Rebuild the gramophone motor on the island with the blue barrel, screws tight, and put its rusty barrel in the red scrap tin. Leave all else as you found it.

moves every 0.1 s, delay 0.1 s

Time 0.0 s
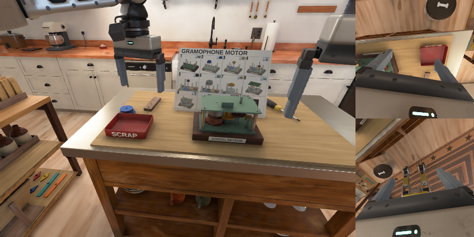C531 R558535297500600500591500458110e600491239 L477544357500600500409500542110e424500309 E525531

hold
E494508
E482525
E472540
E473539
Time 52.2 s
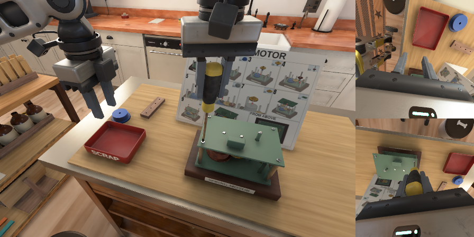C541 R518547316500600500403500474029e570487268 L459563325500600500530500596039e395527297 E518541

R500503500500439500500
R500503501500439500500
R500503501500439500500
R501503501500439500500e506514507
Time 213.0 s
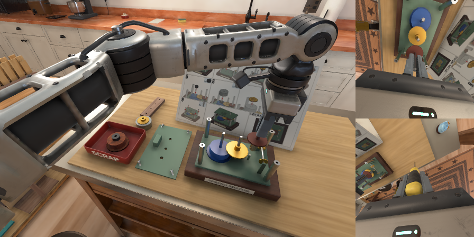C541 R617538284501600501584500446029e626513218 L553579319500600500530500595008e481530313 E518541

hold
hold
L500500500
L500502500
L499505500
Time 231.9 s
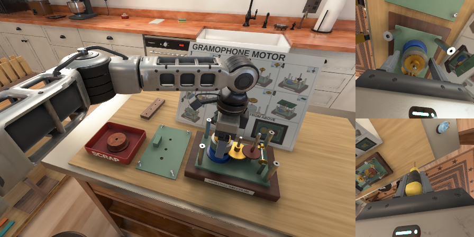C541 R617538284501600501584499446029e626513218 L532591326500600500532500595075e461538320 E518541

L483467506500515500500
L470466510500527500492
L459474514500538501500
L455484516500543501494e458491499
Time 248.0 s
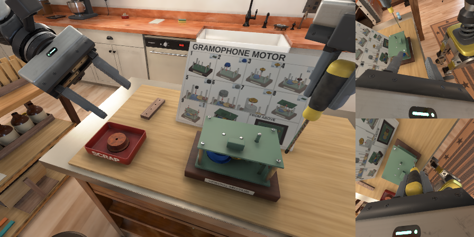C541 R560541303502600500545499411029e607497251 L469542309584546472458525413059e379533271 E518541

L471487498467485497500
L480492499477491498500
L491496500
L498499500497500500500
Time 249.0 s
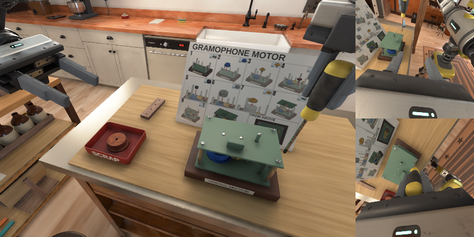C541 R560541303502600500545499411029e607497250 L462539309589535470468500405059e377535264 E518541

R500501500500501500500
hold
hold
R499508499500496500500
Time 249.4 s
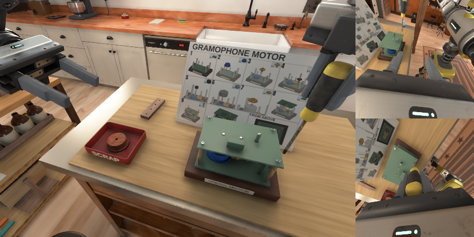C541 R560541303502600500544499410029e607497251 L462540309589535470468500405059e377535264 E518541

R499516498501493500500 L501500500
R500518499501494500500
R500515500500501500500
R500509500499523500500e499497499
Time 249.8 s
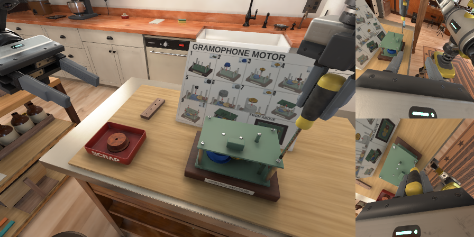C541 R560548303502600501550500414029e608500251 L462540309589535470468500405059e377535264 E518541

R500504500500544500500e496490497
R500503500500554500500e495489496
R500503500500556500500
R500503500500557500500
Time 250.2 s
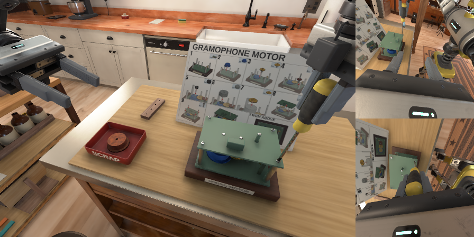C541 R560548303502600500490500401029e607496250 L462540309589535470468500405059e377535265 E518541

R500503500500557500500e495489496
R500503500500557500500
R500503499500557500500
R500503500500556500500e493488495
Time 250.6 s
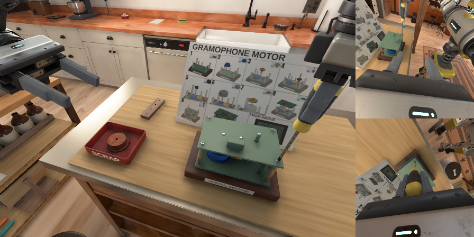C541 R560548303501600499419500441029e604491248 L462540309589535470468500405059e377535265 E518541

R500503500499556501500
R499503500499557501500e491487494
R499503499500557500500
R499503499500556500500
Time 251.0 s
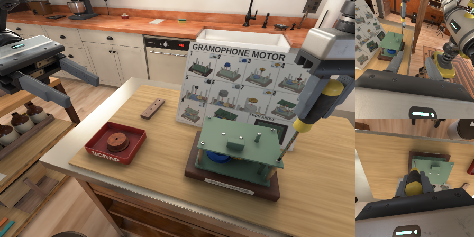C541 R559548303499600499402500520029e601485245 L462539309589535470468500405059e377535265 E518541

R499503500499556501500
R499503500499557501500e495493498
R499503500499557501500e499497499
R499503500500557501500e501500499
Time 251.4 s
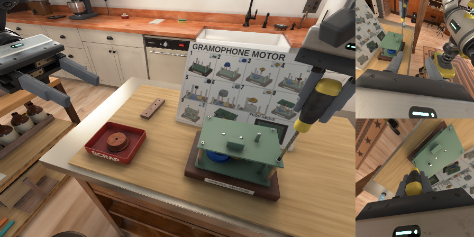C541 R559548303499600500449500586029e598482243 L462539309589535470468500405059e377535265 E518541

R500503500500557501500e501501499
R500503500500556501500
R500503500500553501500
R499499500500534500500
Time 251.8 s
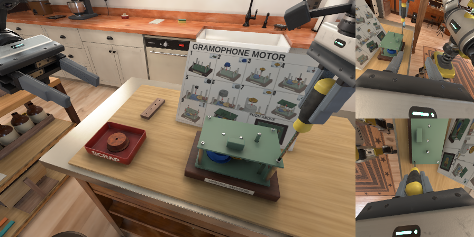C541 R559548303499600501537499593029e597480241 L462539309589535470468500405059e377535265 E518541

R499495500499509500500
R500494500499477501500
R500496500500453501500
R500499500500442500500 L500500500
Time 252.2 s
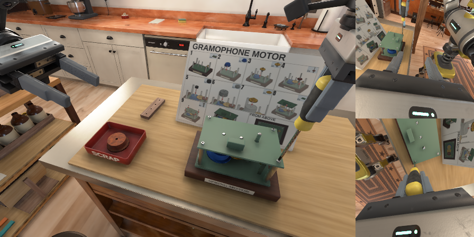C541 R559547303498600500524500597029e599482242 L462539309589535470468500405059e377535265 E518541

R500500500500440500500
R500500500500440500500
R500500500500441500500e508512507
R500500500500440500500
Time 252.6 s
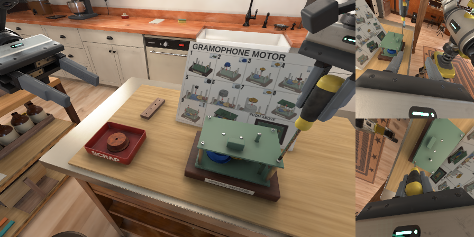C541 R559547303498600499439500580029e603488246 L462539309589535470468500405059e377535264 E518541

R500500500501440500500
R500500500500440500500e506512506
R500500500500440500500
R500500500500440500500e503507504
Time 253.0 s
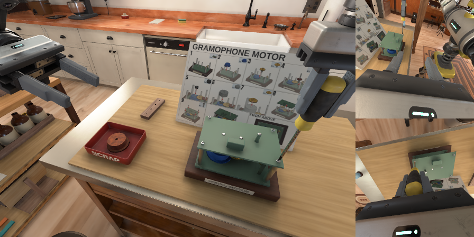C541 R559547303500600498400500492029e606494249 L462540309589535470468500405059e377535264 E518541

R501500500500440500500
R500500500500440500500e503509504
R500501500500440500500
R500500500500440500500
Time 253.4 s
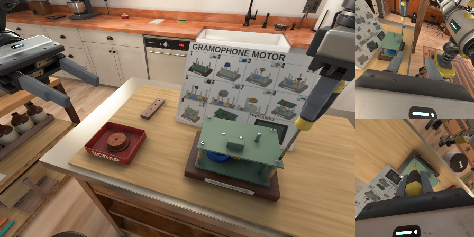C541 R559547303501600499444500417029e607498250 L462539309589535470468500405059e377535264 E518541

R501500500500440500500e504510504
R500500500500440500500
R499500500500440500500
R500500500500440499500e503510504
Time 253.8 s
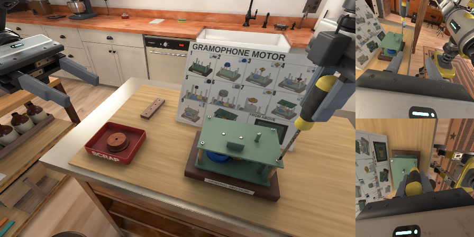C541 R559547303501600501519500402029e609503252 L462539309589535470468500405059e377535264 E518541

R500500500499440499500
R500500500499440500500
R500501501500444500500e503509502
R500504501500464500500
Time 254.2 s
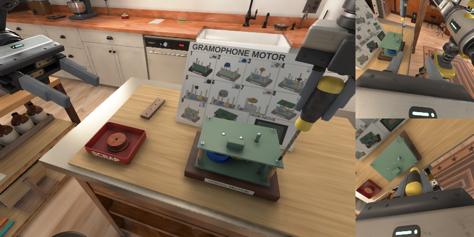C541 R560547303501600502592500461029e610507254 L462540309589535470468500405059e377535264 E518541

R500507500500491500500
R500506499500523500500
R500504500500547500500
R500503500500558500500e497490497
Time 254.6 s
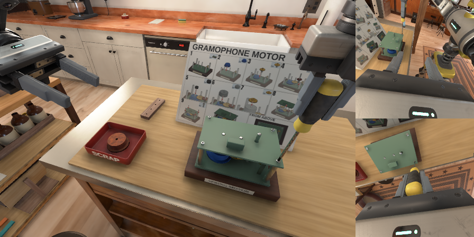C541 R560548303501600502586500450029e610507254 L462540309589535470468500405059e377535265 E518541

R500503500500561500500
R500503500500562500500
R500503500500561500500e497489496
R500503500500561501500
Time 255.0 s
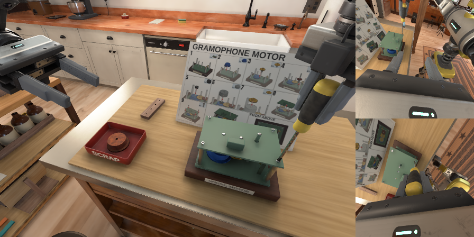C541 R560548303502600500516500401029e609502252 L462539309589535470468500405059e377535265 E518541

R500503499500561500500
R500503499500561500500e496489496
R500503500500561500500
R500503500499562500500
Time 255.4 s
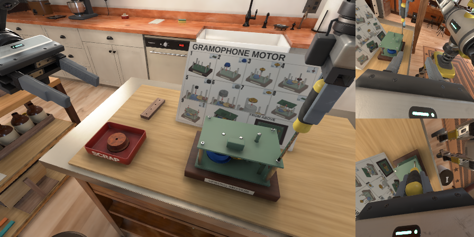C541 R560548303502600499433500426029e607497250 L462540309589535470468500405059e377535264 E518541

R500503500499562500500
R500503499500561500500
R499503499500561500500
R499503500500561501500
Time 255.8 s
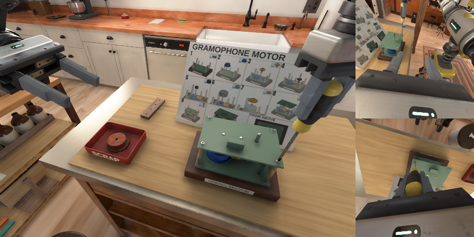C541 R559548303500600499401500517029e606494248 L462540309589535470468500405059e377535265 E518541

R500503500499561501500e494487494
R499503500499561501500
R499503500500561500500
R499503500500561500500
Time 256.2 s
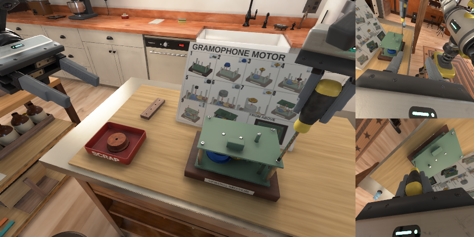C541 R559548303499600500451500587029e603488246 L462540309589535470468500405059e377535265 E518541

R500503500500562501500e490485493
R500503500500562501500
R499503500500557501500
R499503500499536500500
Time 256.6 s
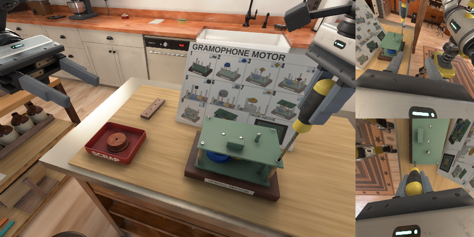C541 R559548303499600501527499596029e599482242 L462540309589535470468500405059e377535265 E518541

R500503501499514500500
R500503500
R500503500500501501500
hold
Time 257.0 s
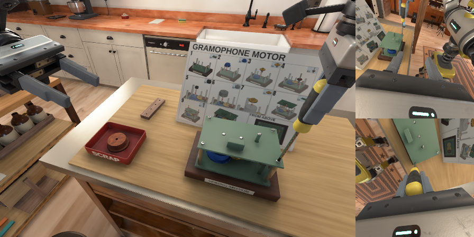C541 R559548303499600501547499588029e598481242 L462540309589535470468500405059e377535265 E518541

hold
R500499500
R500495500500497501500
R500494500500476501500
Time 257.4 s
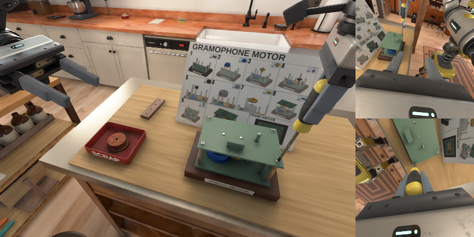C541 R559547303498600501541500591029e598481242 L462540309589535470468500405059e377535264 E518541

R500497500500453500500e509510505
R500500500500442499500
R500500500500440500500
R500500499500440500500
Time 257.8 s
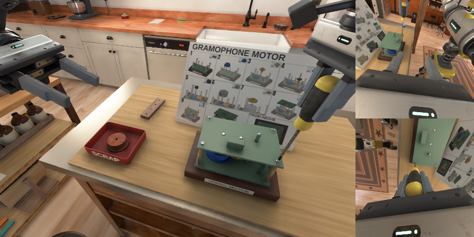C541 R559547303498600500469500595029e602487245 L462539309589535470468500405059e377535264 E518541

R500500499500440500500
R500500500500440500500e505511507
R500500500500440500500
R500500500500440500500
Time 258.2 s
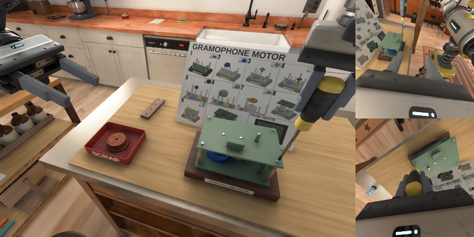C541 R559547303499600498407500536029e605492248 L462540309589535470468500405059e377535264 E518541

R501500500500440500500
R501500500500440500500e504511505
R500500500500440500500
R500500500500440500500
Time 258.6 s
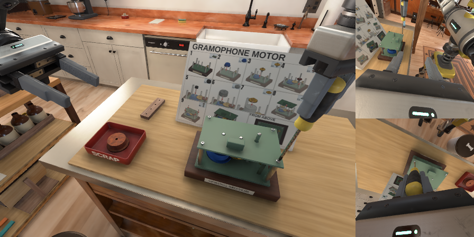C541 R559547303501600498414500449029e607497250 L462539309589535470468500405059e377535264 E518541

R500500500500440500500e504510505
R500500500500440500500
R500500500500440500500
R500500500500440500500e503509503
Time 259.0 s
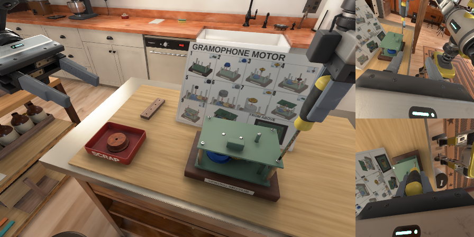C541 R560547303502600500485500401029e609503253 L462540309589535470468500405059e377535264 E518541

R500500501500440500500
R500500500500440500500
R500500500500440500500
R500500500500440500500e502508503
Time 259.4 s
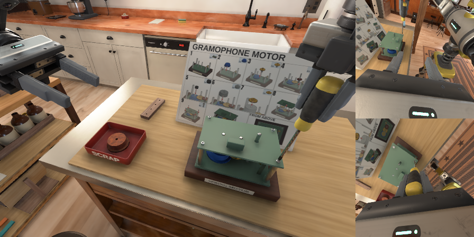C541 R560547303501600501576500435029e610507254 L462540309589535470468500405059e377535264 E518541

R500501500500444499500
R499504500500464500500
R500507500500491500500
R500506500500523500500
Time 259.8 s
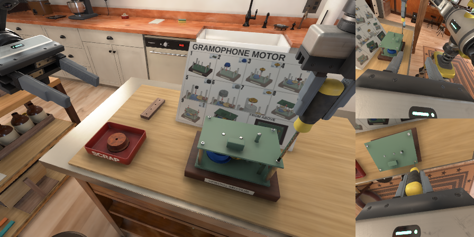C541 R560548303501600502594500466029e611510255 L462540309589535470468500405059e377535265 E518541

R500504500500547500500e499493498
R500504500499558500500e498490497
R500503500499561500500e498490497
R500503500500561500500
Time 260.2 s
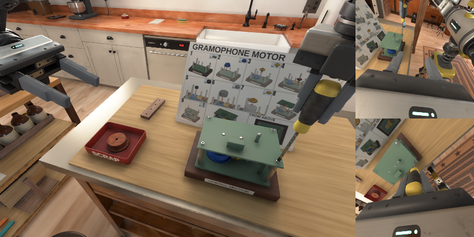C541 R560548303502600501537500407029e610506254 L462540309589535470468500405059e377535264 E518541

R500503499500561500500
R500503499500562501500e498490496
R500503500500562501500
R500503500499561501500
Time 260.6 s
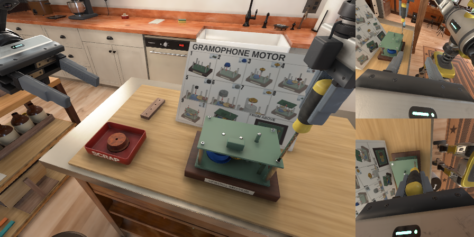C541 R560548303502600499451500413029e609502252 L462540309589535470468500405059e377535265 E518541

R500503500499561500500e496489496
R499503499499561500500
R499503499500561500500
R499503499500561500500e497489494
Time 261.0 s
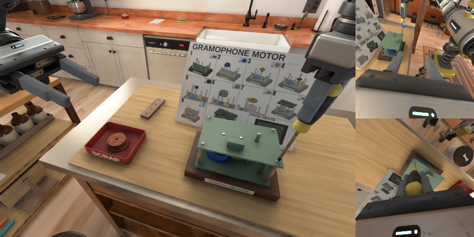C541 R560548303501600499404500473029e607497250 L462539309589535470468500405059e377535265 E518541

R500503500499561501500
R499503500499561501500
R499503500499562500500e494487494
R499503500500562500500
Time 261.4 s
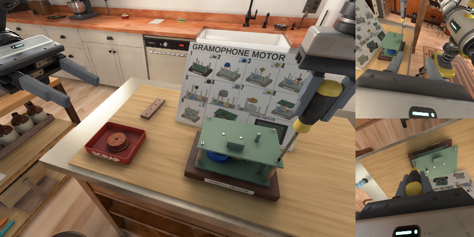C541 R559549303499600499419500558029e605492248 L462540309589535470468500405059e377535265 E518541

R499503500500561501500
R500503500500561501500e492486493
R500503500500561501500
R499503500500561500500
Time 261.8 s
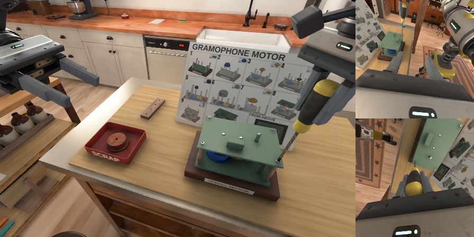C541 R559549303498600501494499600029e602486244 L462540309589535470468500405059e377535265 E518541

R499503501499557500500
R500499501499537501500
R500495500500510501500
R500494499500478500500e503502500
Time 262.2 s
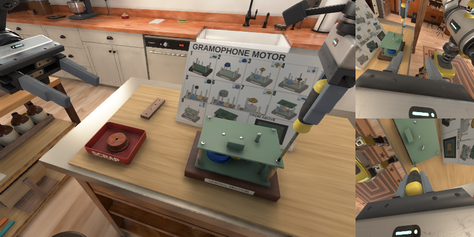C541 R559548303498600501545500589029e599482243 L462540309589535470468500405059e377535264 E518541

R500496499500454500500e507509504
R500499500500443500500e510514507
R500500500500440500500
R500500500500440500500
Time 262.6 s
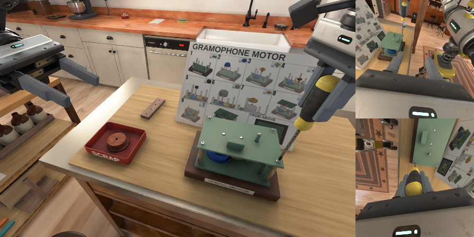C541 R559547303498600500469500595029e603488245 L462539309589535470468500405059e377535264 E518541

R500500500500440500500
R500500500500440500500e506512507
R500501500500440500500
R501500500500440500500
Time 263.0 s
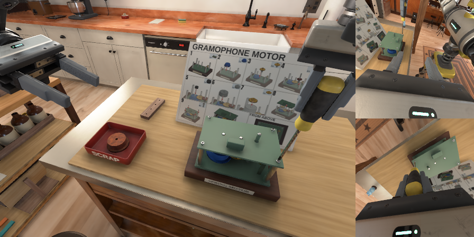C541 R559547303499600498407500536029e606494248 L462539309589535470468500405059e377535264 E518541

R501500500500440500500e504511506
R500500500500440500500
R500500500500440500500
R500500500500440500500e503510505
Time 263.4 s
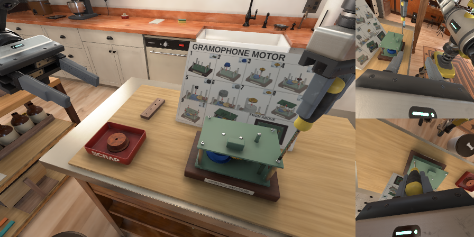C541 R560547303501600498420500440029e608499251 L462540309589535470468500405059e377535264 E518541

R500500500500440500500
R500500500500440500500
R500500500500440500500e503510504
R500501500500440500500
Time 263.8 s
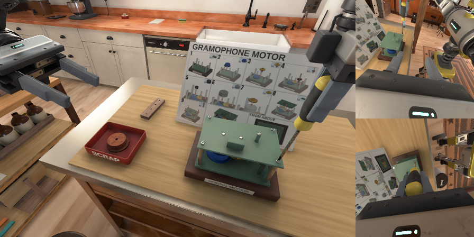C541 R559547303502600500496500400029e609503253 L462540309589535470468500405059e377535264 E518541

R500500500500440500500
R500500500500440500500e502508503
R500500500500439500500
R500500500500439499500
